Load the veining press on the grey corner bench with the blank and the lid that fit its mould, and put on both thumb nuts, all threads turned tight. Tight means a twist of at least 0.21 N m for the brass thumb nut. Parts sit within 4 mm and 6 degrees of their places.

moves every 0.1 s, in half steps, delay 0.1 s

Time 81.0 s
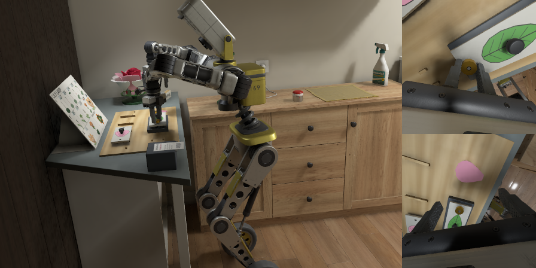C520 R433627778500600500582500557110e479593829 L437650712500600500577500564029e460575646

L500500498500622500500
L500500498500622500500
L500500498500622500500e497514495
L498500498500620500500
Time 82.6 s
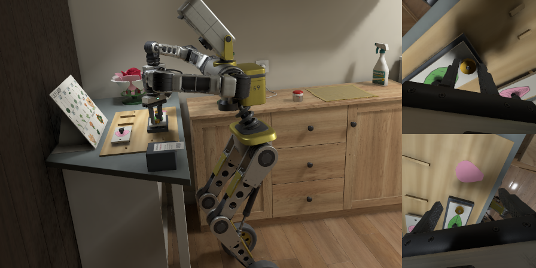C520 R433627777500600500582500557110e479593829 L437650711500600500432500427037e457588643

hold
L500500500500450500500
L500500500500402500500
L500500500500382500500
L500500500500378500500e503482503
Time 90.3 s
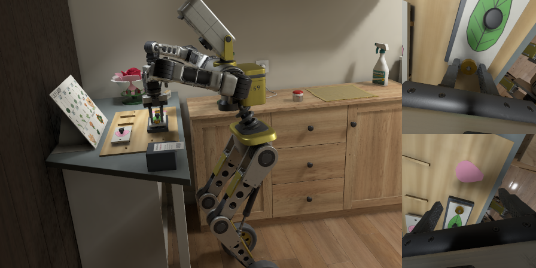C520 R433627777500600500582500557110e479593829 L437651712500600500594500534037e459578645

L500500500500378500500
L500500500500380500500
L500500500500380500500
L500500500500378500500e511470517
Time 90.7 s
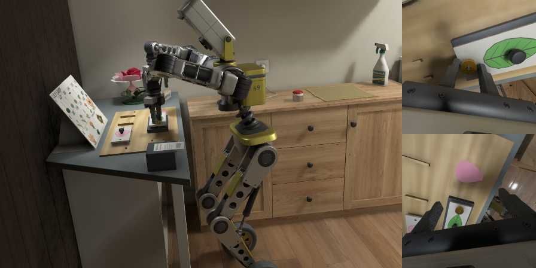C520 R433627777500600500582500557110e479593829 L437651712500600500521500598037e461572648

L500500500500378500500
L500500500500378500500
L500500500500380500500
L500498500500380500500
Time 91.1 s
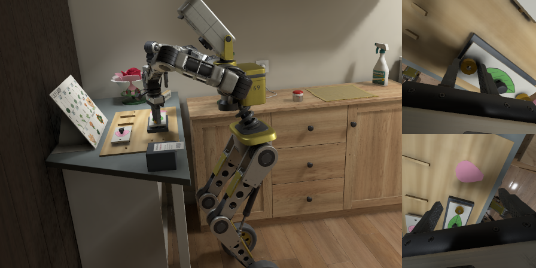C520 R433627777500600500582500557110e479593829 L437651712500600500437500577037e464566652

L500500500500378500500
L500500500500386500484
L498500500500428500500
hold
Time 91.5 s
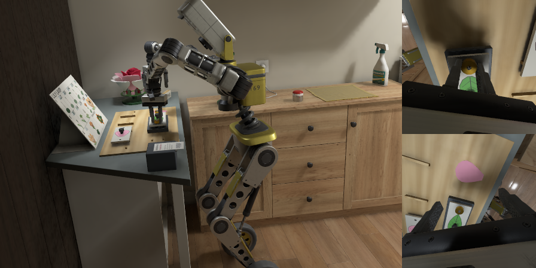C520 R433627777500600500582500557110e479593829 L437651712500600500401500513028e467561656

hold
hold
L500500500500500500490
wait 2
L500500500500550500500
L500500500500600500500
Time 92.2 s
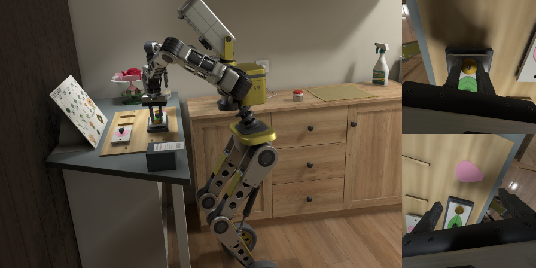C520 R433627777500600500582500557110e479593829 L437651712500600500403500525028e466561655

L500500500500620500500
L498500500500620500500
L498500500500622500500
L498500500500622500500e489524485
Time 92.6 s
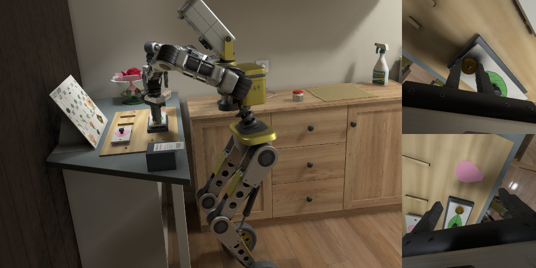C520 R433627777500600500582500557110e479593829 L437651712500600500459500591027e462568650

L498500500500622500500
L498500500500620500500
L498500502500620500500
L498500502500622500500
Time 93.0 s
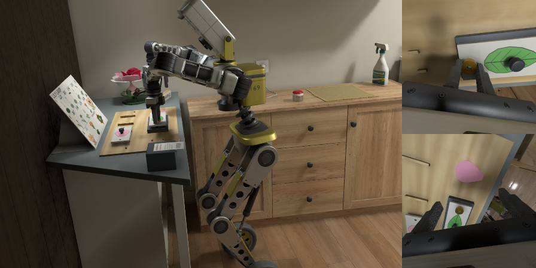C520 R433627777500600500582500557110e479593829 L437651711500600500545500589027e460573647

L498500502500622500500
L498500502500622500500
L498500502500622500500
L500500502500622500500e497514495
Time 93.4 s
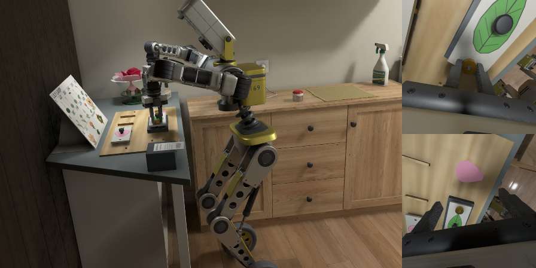C520 R433627777500600500582500557110e479593829 L437651711500600500598500520027e459579645

L500500502500620500500
L500500502500620500500
L500500502500622500500
L500500502500622500500
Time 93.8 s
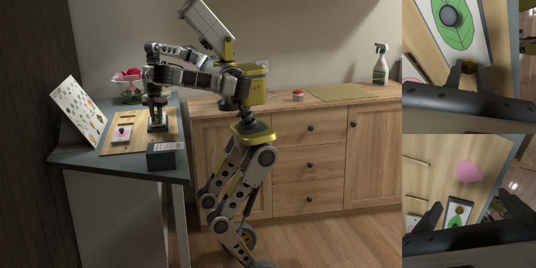C520 R433627777500600500582500557110e479593829 L437651711500600500577500436027e458583644

L500500502500622500500
L500500502500622500500
L500500502500622500500
L500500500500622500500e498508500
